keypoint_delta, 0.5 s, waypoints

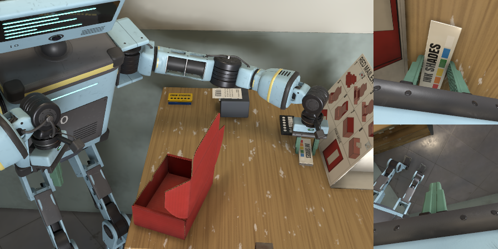R -335 719 779, 1 100 -2, -14 -2 -99, 0. L 399 905 1122, 0 100 1, -98 0 18, 44. Base. Camera 917, -1 58 82, 100 1 0

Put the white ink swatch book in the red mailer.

R500500500501500504500500495 L479396495506500500494500501
